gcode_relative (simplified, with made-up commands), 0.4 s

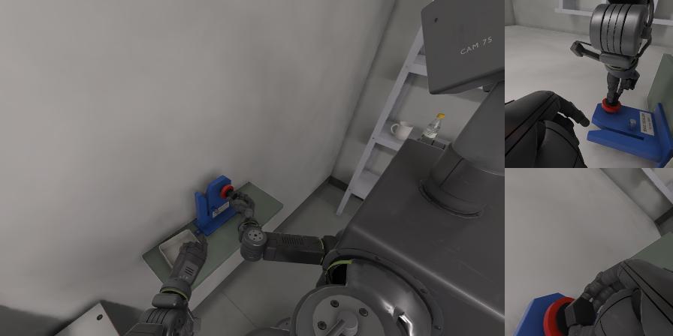R 500 -80 136, 100 -1 -1, -1 -97 -25, 22, tips 13 22 104, 19 58 106, 4 55 104, -9 36 47, -18 35 43. L 428 144 144, 70 -42 -58, 0 81 -58, 44, tips 13 0 105, 13 -78 106, 5 -37 62, -9 -34 56, -18 -33 50. Base. Camera 115 325 715, 48 -62 -62, -75 -66 7

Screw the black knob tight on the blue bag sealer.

T1 G91 G1 X0.5 Y0.0 Z1.0 A-4.1 B-0.1 C0.2 S27.7
T1 M100 (thumb) -2.7 -10.2 1.7
T1 M100 (index) 0.5 7.3 1.1
T1 M100 (middle) -0.4 6.1 1.2
T2 G91 G1 X0.0 Y0.0 Z0.0 A0.0 B0.0 C0.0 S44.2
